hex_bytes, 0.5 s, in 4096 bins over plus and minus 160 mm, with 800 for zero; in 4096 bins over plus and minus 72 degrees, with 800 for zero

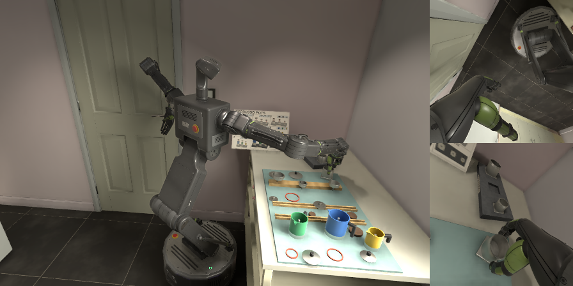R 656 714 1216, 0 100 1, 42 -1 91, 62, tips 15 8 124, 24 85 125, 6 85 125, -10 40 66, -22 39 59. L -328 623 1583, -36 30 -88, 3 -94 -33, 96, tips 15 12 123, 21 -106 124, 4 -106 125, -13 -107 122, -28 -104 102. Base. Camera 785, 1 42 91, 100 -2 0

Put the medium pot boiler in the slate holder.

8068068548008008009FB8169017D57F37907F38007A47E18017FF7C580D8007D3800800800800800800000800800800800800800800800800800800800800800800800800800
